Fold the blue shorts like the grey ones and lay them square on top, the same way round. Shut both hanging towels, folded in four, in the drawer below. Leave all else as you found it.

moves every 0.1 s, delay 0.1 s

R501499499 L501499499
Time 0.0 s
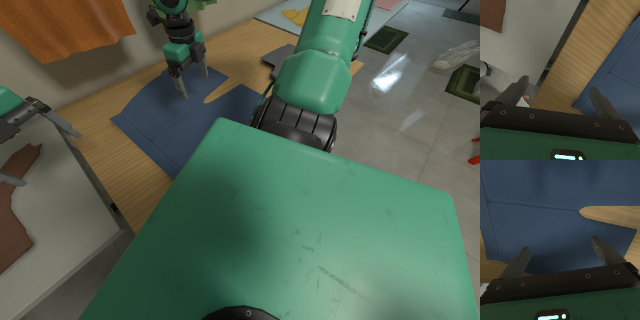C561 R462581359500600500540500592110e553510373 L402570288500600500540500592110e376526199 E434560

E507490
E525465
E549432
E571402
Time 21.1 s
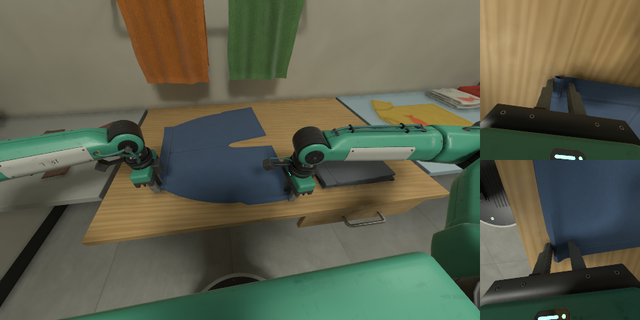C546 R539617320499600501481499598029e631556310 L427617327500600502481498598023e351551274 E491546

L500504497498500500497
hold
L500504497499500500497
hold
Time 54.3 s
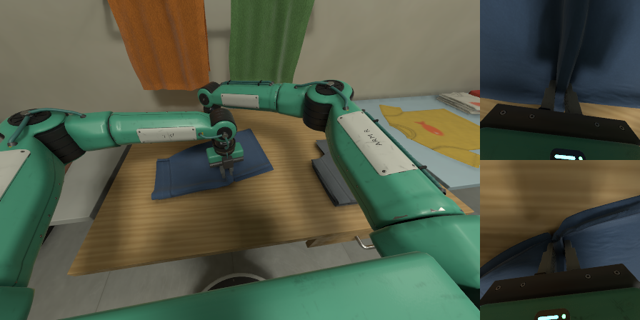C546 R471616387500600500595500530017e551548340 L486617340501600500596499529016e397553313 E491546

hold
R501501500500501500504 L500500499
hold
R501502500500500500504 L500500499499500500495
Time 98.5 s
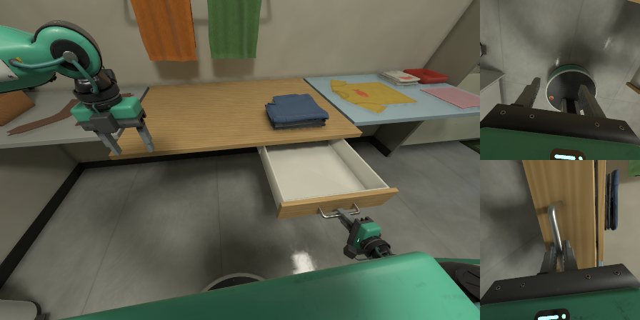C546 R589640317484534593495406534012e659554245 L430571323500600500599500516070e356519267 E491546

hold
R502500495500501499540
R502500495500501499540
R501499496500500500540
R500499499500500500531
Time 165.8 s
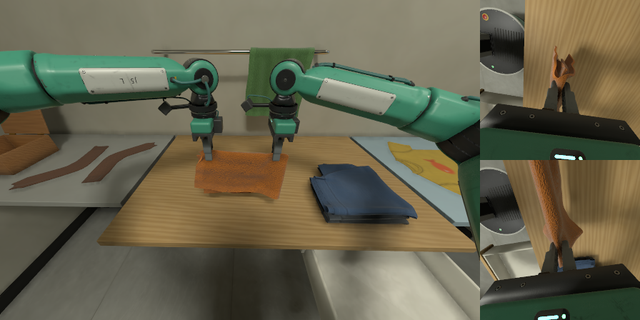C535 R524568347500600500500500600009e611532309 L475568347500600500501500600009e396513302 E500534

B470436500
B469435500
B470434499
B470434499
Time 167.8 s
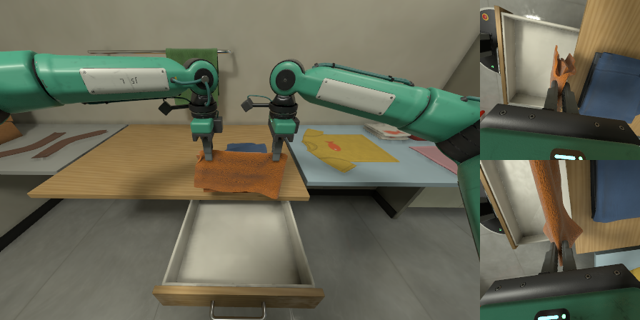C535 R524568348500600500500500600009e607532311 L474568348500600500501500600009e392513304 E500534

hold
hold
hold
hold
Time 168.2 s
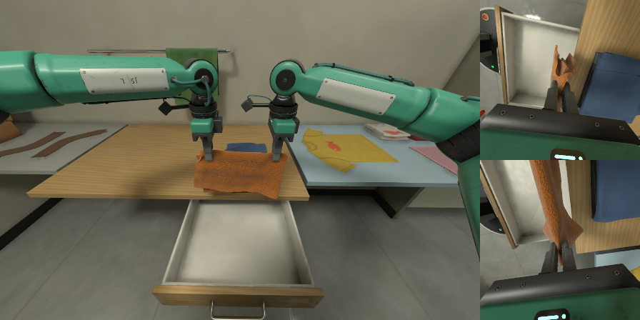C535 R524568347500600500500500600009e608532311 L475568347500600500501500600009e393513303 E500534

hold
hold
E500504
E500522
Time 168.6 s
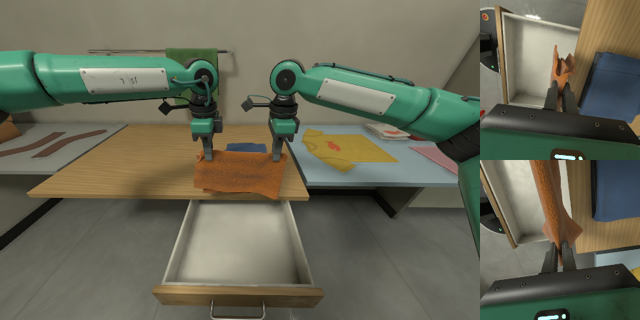C535 R524568347500600500500500600009e608532311 L475568347500600500501500600009e393513303 E500534

E500548
E500565
E500562
E500541
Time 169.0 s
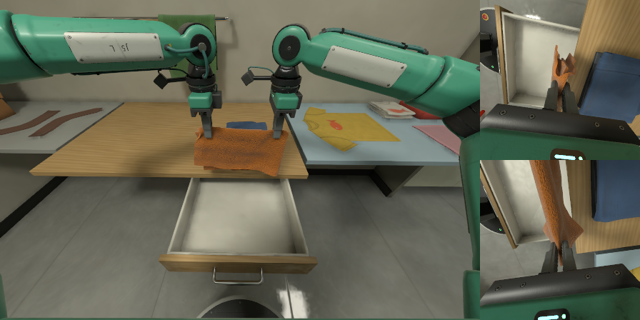C546 R524564349500600500500500600009e608527313 L474564349500600500501500600009e392508305 E500546

hold
hold
hold
hold
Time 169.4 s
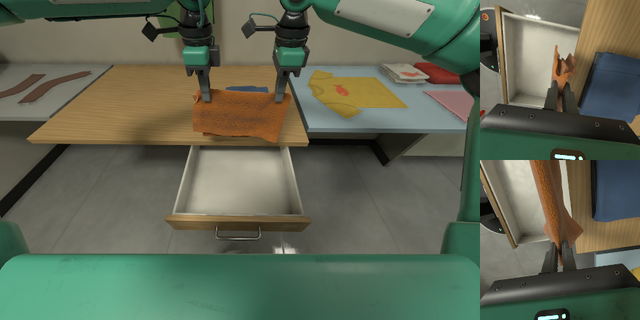C552 R524561350500600500500500600009e608525314 L474561350500600500501500600009e392506306 E500552

hold
hold
R500500498501500500500 L500500498
R499505494503500500500 L500505494503500500500
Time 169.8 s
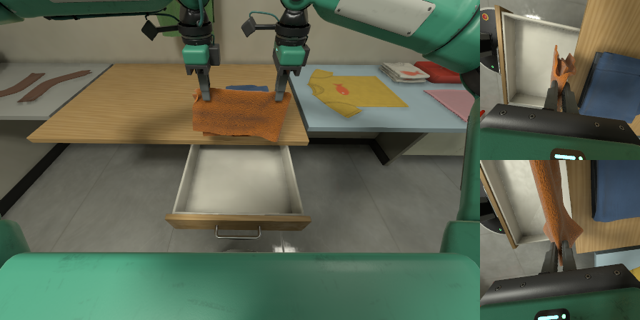C552 R524561350500600500500500600009e608525314 L475561350500600500501500600009e392506306 E500552

R499511490506500500500 L499511490507500500500
R499518485511500500500 L498518485511499500500
R498524483514499500500 L498524483514499500500
R498527485515499500500 L498527485515499500500
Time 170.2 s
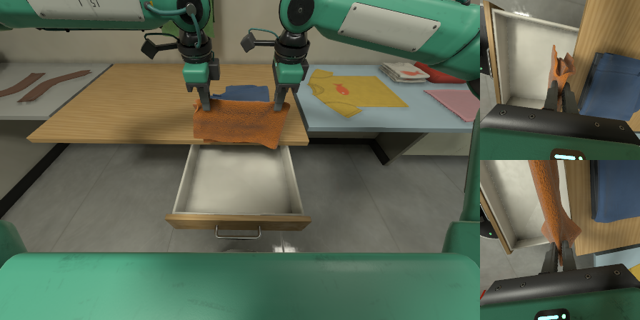C552 R524569345500599515500485599009e612527312 L474569345500599515500485599009e388506304 E500552

R499528488515500500500 L499528489515500500500
R500529494514500500500e506508499 L499529494515500500500e498501499
R499529499514499500500e503509501 L499530498515499500500e502502503
R499531501514499499500e501512503 L499531501514499500500e505506508
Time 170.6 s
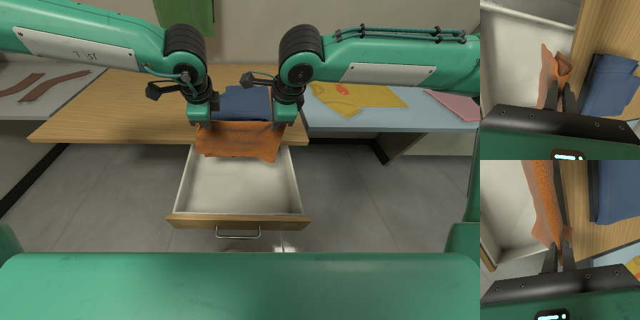C552 R523583343500593536500464593009e615531312 L474583342499593537500463593009e387506303 E500552

R500533502514500499500 L500532503514500500500e507510511
R500532504514500500500 L500532505514500500500e509512513
R500531505514500500500 L500531505514500500500e510516516
R500528506512500500500 L500528506512500500500e510517516
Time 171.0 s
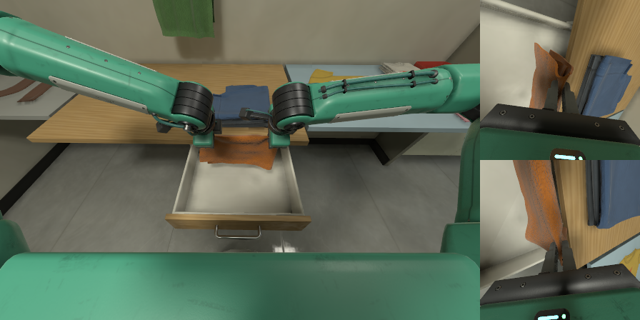C552 R523597345500584555500445584009e615538314 L474597345499584555499445584008e390511309 E500552

R500525508509500500500 L500525509509500500500e509518515
R501523516506500500500 L500523516507501500500e507518513
R501521523505500500500 L500521523505501500500e505518511
R500516523 L499516523503500500500e503514508
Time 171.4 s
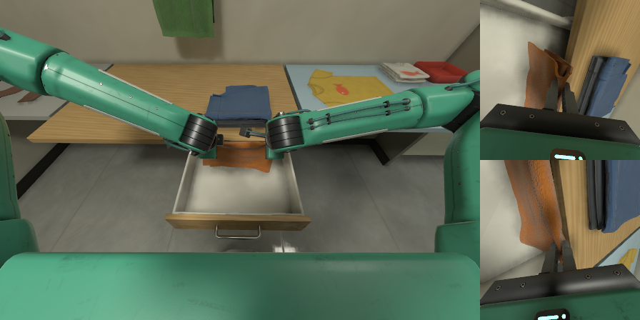C552 R523608352500578563500437578009e613545316 L474608352500578563500437578008e394519315 E500552

R500510518502500500500 L499509518
R500503509502500500500 L500503509502500500500
hold
hold
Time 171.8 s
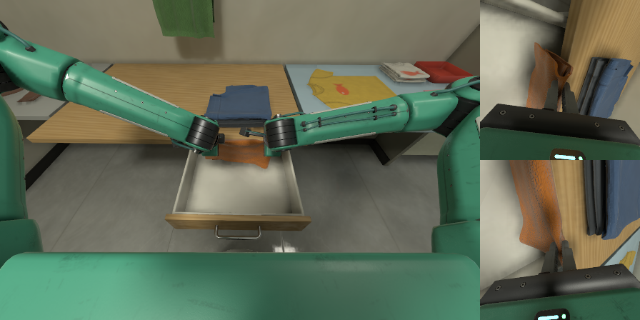C552 R523611357500576564500436576009e613547317 L474611357500577564500436577008e394521316 E500552

hold
hold
hold
hold
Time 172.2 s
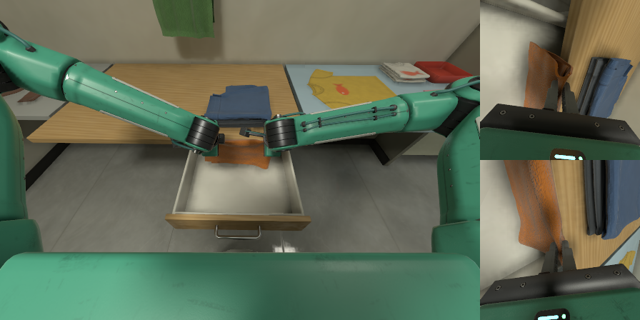C552 R523611357500577564500436577009e613547317 L474611357500577564500436577008e394521316 E500552

hold
hold
hold
hold
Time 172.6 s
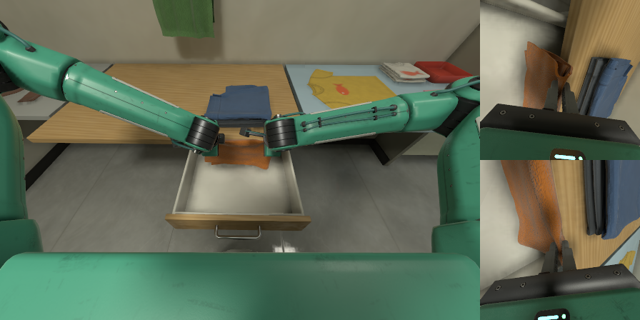C552 R523611357500577564500436577009e613547317 L474611357500577564500436577008e394521316 E500552

hold
hold
hold
hold
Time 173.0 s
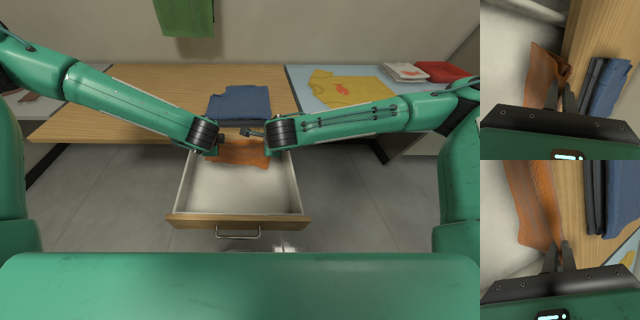C552 R523611357500577564500436577009e613547317 L474611357500577564500436577008e394521316 E500552

hold
hold
hold
hold
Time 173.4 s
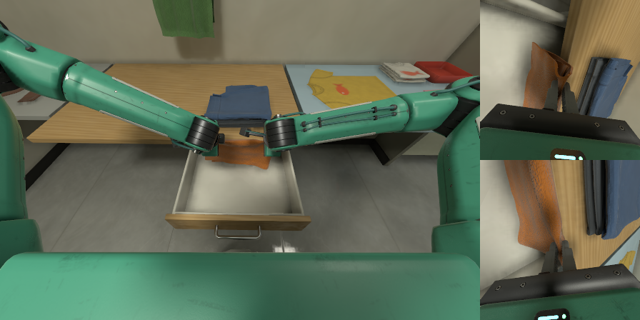C552 R523611357500577564500436577009e613547317 L474611357500577564500436577008e394521316 E500552

hold
hold
hold
hold
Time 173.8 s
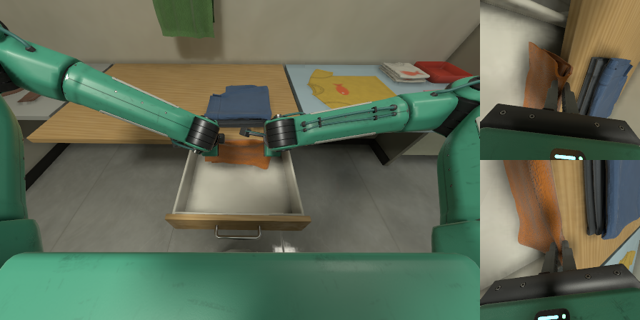C552 R523611357500577564500436577009e613547317 L474611357500577564500436577008e394521316 E500552

hold
hold
hold
hold
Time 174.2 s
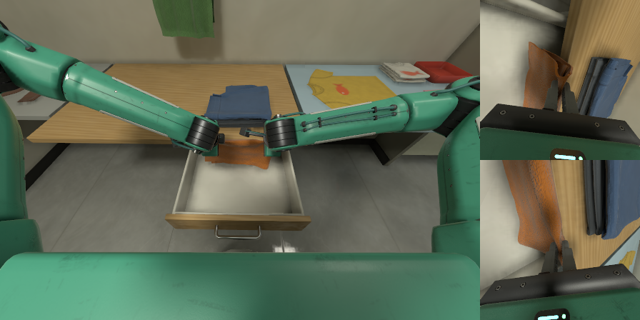C552 R523611357500577564500436577009e613547317 L474611357500577564500436577008e394521316 E500552

hold
hold
hold
hold
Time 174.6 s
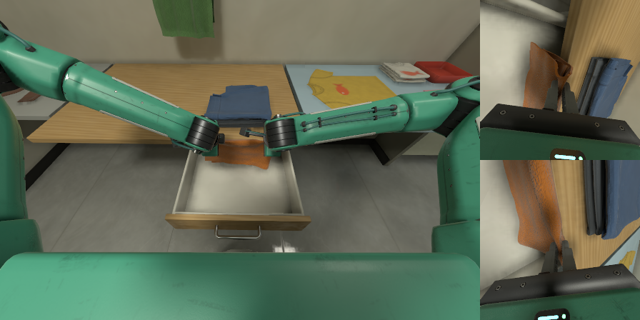C552 R523611357500577564500436577009e613547317 L474611357500577564500436577008e394521316 E500552

hold
hold
hold
hold
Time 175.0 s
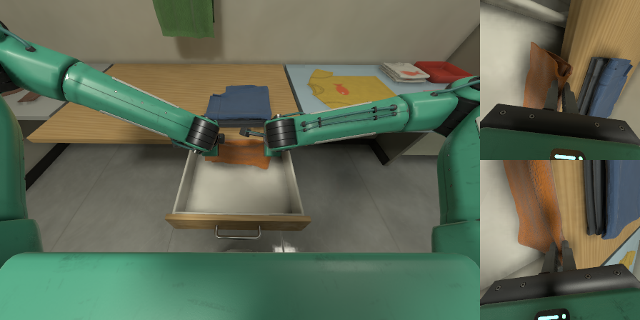C552 R523611357500577564500436577009e613547317 L474611357500577564500436577008e394521316 E500552

R500500494 L499501495
R500502489500500500500 L499502489
R500505483 L500504483500500500500
R500506479499500500500 L500506478499500500500
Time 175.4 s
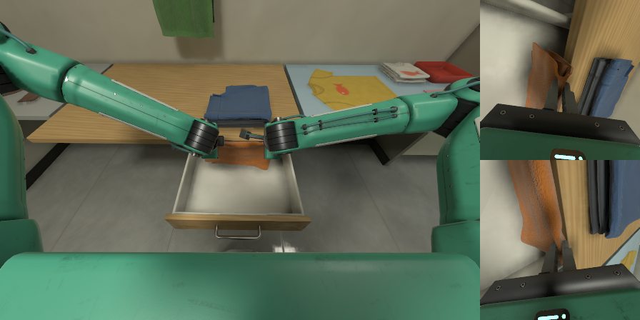C552 R523612353500577564500436577009e613548317 L474612353500577564500436577008e394522316 E500552

R500507477498500500500 L500508477498500500500
R500508477497500500500 L500508477498500500500e504503503
R500510477496500500500 L500509477497500500500e504502503
R500510476495500500500 L500510477495500500500
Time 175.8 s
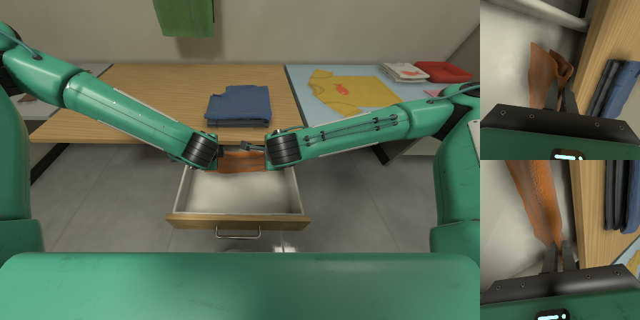C552 R523616343500580561500439580009e613551317 L474616343500579561500439579008e395524317 E500552

R500510477495500500500e498503501 L500511477494500500500
R500511478494500500500 L499512478494500500500
R500513479493500500500 L499513478493500500500e503507504
R499515479492500500500 L500514479492500500500
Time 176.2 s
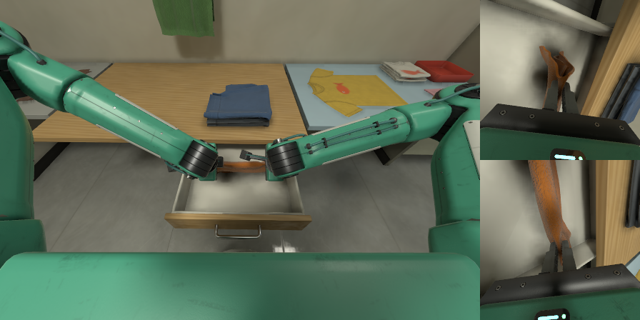C552 R523621334499584554500446584009e612552318 L474621333500585553500447585008e396526319 E500552

R500518479491500499500 L500517480492500500500
R500519480491500499500 L500519480491500500500
R500517482491500500500 L500518481491500500500
R500516482491500500500 L500517482491500500500
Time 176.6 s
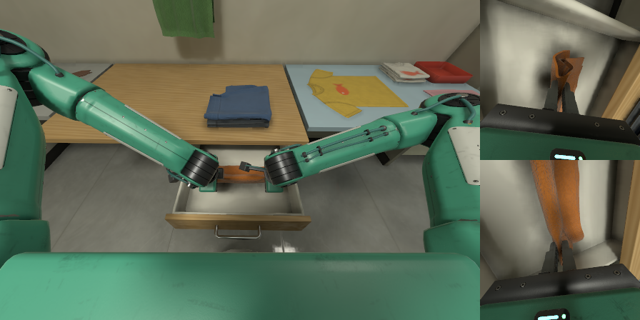C552 R523630325500591542499458591009e611557318 L474630325500591542500458591008e397532321 E500552

R500516482490500500500 L500516483490500500500e501508503
R500516483488500500500 L499515483488500500500
R500514483486500500500 L499514483486500500500
R500514483486500500500 L499514483486500500500
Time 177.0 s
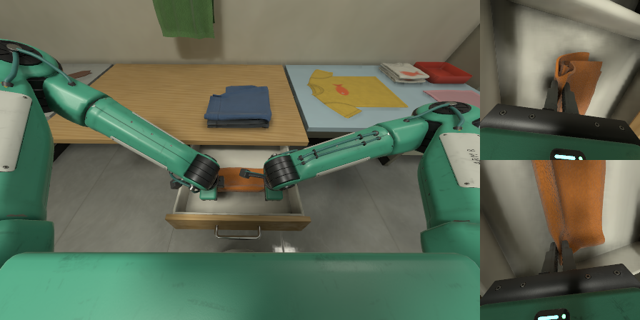C552 R523637318500597525499475597009e612562318 L474637318500597526500474597008e396536322 E500552

R500513484486500500500 L500513484486500500500
R500512485487500500500 L500512485487500500500
R500509489489500500500 L500509488489500500500
R500506491492500500500 L500507491492500500500
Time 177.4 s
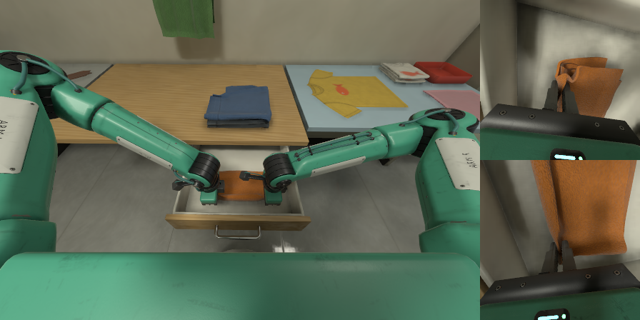C552 R523642312500600507499493600009e612565317 L474642312500600508500492600008e395540322 E500552

R500505494495501500500 L500504494495500500500
hold
hold
hold
R501498495503499500531 L499498495503500500531
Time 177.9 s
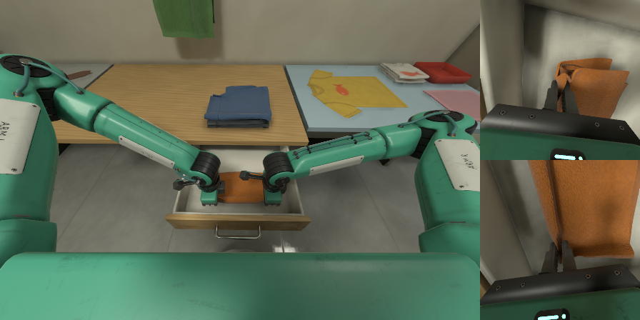C552 R523643312500600504500496600009e613566317 L474643311501600504500496600009e395541322 E500552

R501494491507499500500 L499493492507500500500e506494500
R500493487507500500500 L499492488508500501500
R500491486507500500500 L500491486507500501500
R500486487507500500500e494491504 L500486486506500500500
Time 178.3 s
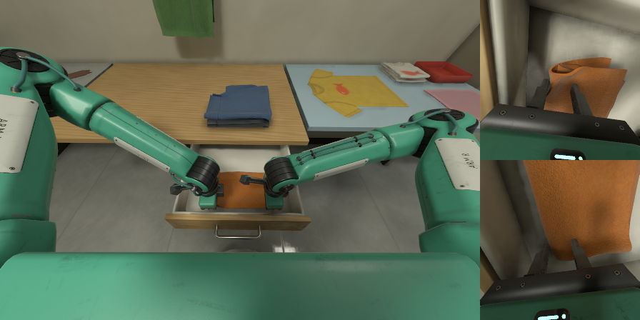C552 R523640308500599513500487599040e612565318 L474640307500599513500487599040e398538323 E500552

R499480488506500500500e494486505 L500480488506500500500
R499473495502500500500e499484501 L500473495502500500500
R500468502498500500500 L500468502498500500500
R500463506496500500500 L500463506496500500500
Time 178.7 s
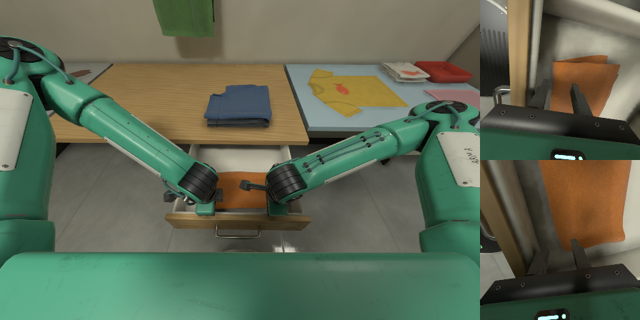C552 R523631304500598518500481598040e611558318 L474631304500598518500482598040e397530320 E500552

R500460507495500500500 L500460507495500500500
R500461507495500500500 L500461507495500500500e485474482
R500467506496500500500 L500468505496500500500
R500481503 L500481502
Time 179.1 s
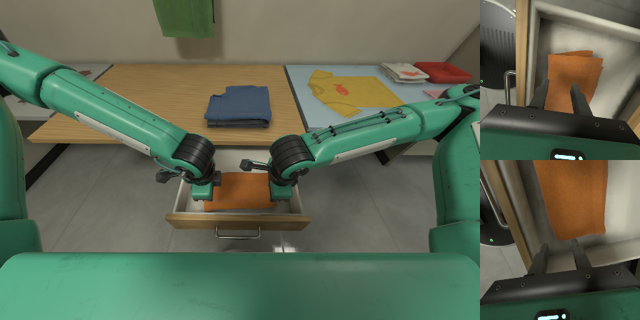C552 R523614308499599512500488599040e615548316 L474614307500599511500489599040e391519313 E500552

L500493500
hold
hold
hold
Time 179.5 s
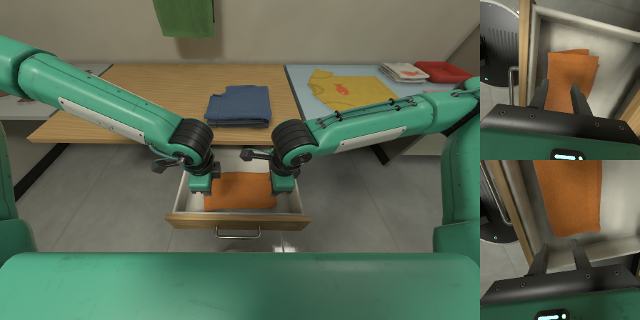C552 R523611308500599510500490599040e615547316 L474611308500599510500490599040e390519312 E500552

L500500499
L500501500
R499500500
hold
hold
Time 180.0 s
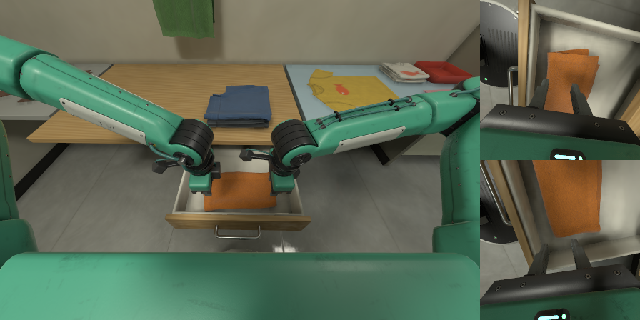C552 R523611308500599510500489599040e614547316 L474611308500599510500490599040e390519313 E500552

R500499499
hold
R500496500500500500530 L500497500500502500530
R500492502501500500500 L500493501499506499500
R500487506503500500500 L499488503499510498500
R501482509505500499500 L499483506498513498500
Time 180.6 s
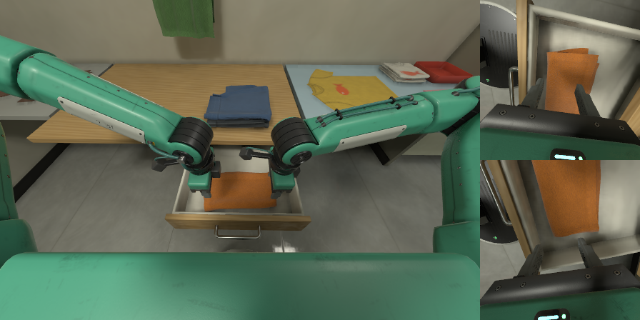C552 R523609309500599512499488599070e615545316 L474610308501600509506491599070e387519311 E500552

R502479512506500499500e503483496 L499480509498516498500
R502479514506500500500 L499479512498517498500
R502479516506500500500 L499479514498517498500
R503479518506500500500 L499480516498516498500e490500493
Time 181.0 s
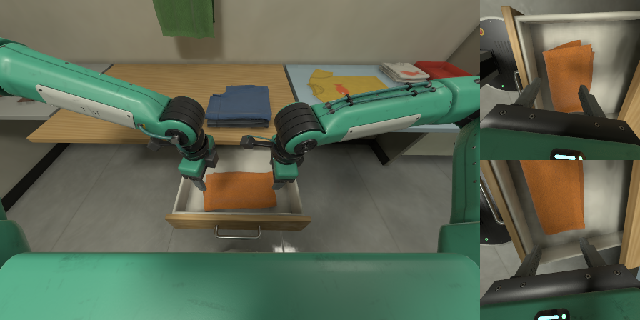C552 R524600315500598520499480598070e616538314 L473601313506600506529493595070e381519307 E500552

R504479520506500500500 L499480518498516498500
R504480520507500500500 L499479519498517498500
R505480523509500500500 L500478522500513495500
R507479527512500500500 L501477527503506489500
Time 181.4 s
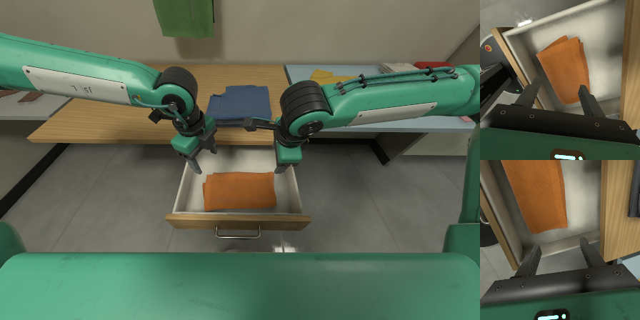C552 R525592324500595530499470595070e618535311 L473592322511599501551494586070e377520304 E500552

R509478532514500500500 L501476534505502485500
R512477535515500500500 L501474540505501483500e481513489
R514477538515500500500 L501473544505500483500
R516478540515501500500e513496488 L502473547505500484500
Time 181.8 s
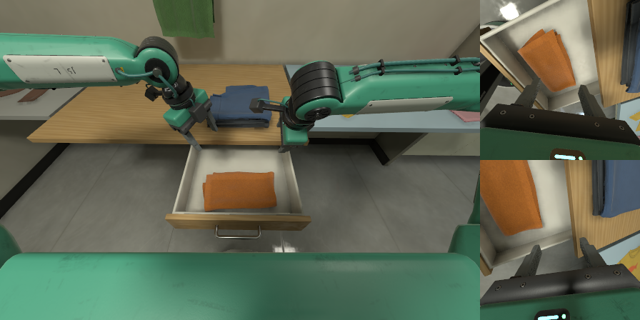C552 R530582339500587549499451587070e624533306 L473581338533594506551477583070e369526299 E500552

R517479540515500500500 L502475547505500484500
R516480539516500500500 L502477545505500483500
R514482535515500500500 L502480540504500483500
R511484530514500500500 L502484534504500484500e498517504
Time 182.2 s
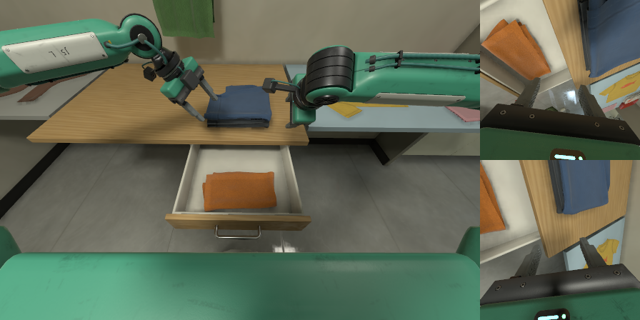C552 R537573357500574567500433574070e628533302 L474570358555583512543459580070e366533300 E500552

R510487525513500500500 L502487529501498485500e499516504
R509488522510500500500 L503489525497495485500e501515505
R508489520508500500500 L503491523494494485500
R508490520507500500500 L503491523494494485500
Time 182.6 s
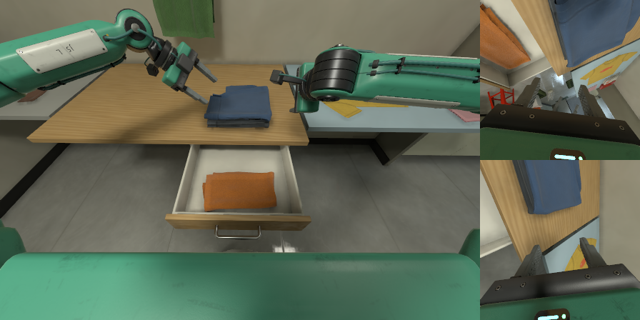C552 R541568368500562578500422562070e631535300 L475565371572568514529452583070e366540302 E500552

R508491520507500500500 L503491522494494486500
R508490519507500500500 L503491521493494486500
R507490518507500500500e501500499 L502491521493494485500
R507490517507500500500 L502492520493494485500
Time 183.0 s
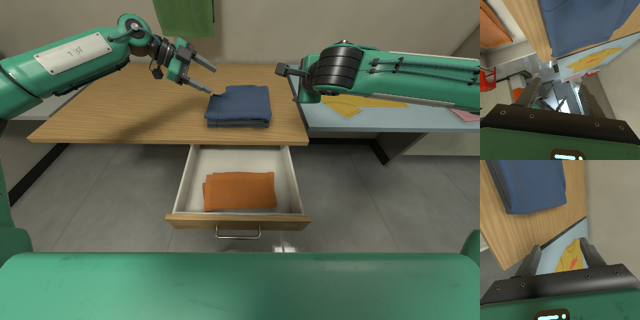C552 R544564377499554584500416554070e632536299 L476562381584552515511457589070e368547305 E500552

R506491516507500500500 L502492520493494485500
R506492516507500500500 L503493519494494486500
R506492515507500500500 L503493518494494486500
R506492514507500500500 L502492516493494485500
